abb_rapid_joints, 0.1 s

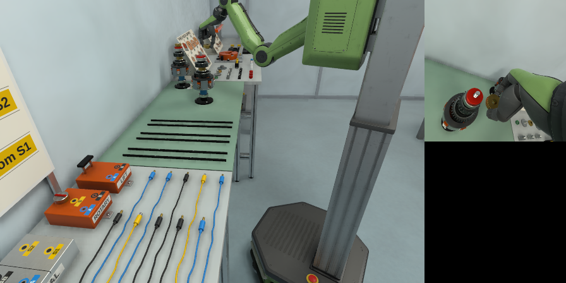R joints 51 -1 93 -104 -4, 656 -145 1081, 6 -3 -100, 100 7 6, 19, tips 15 22 124, 14 69 125, 6 45 63, -10 43 56. Torso joints 706. Base. Camera -124 899 1303, 51 -69 -51, -82 -58 -4
MoveAbsJ [50.7,-1.3,93.5,-103.8,-4.2], vmax, fine, tool0;
g_MoveTo 19.3;
Set_thumb [15.3,22.4,124.3];
Set_index [14.5,68.7,125.3];
Set_middle [6.1,44.6,62.9];
Set_ring [-9.8,42.7,55.7];
Set_torso [705.8];
Set_base [0.0,0.0,0.0];

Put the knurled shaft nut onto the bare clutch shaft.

MoveAbsJ [53.4,-4.6,88.4,-104.2,-5.1], vmax, fine, tool0;
g_MoveTo 4.0;
Set_thumb [16.0,37.4,121.1];
Set_index [16.3,54.8,121.6];
Set_middle [6.1,44.4,63.3];
Set_ring [-9.8,42.4,55.9];
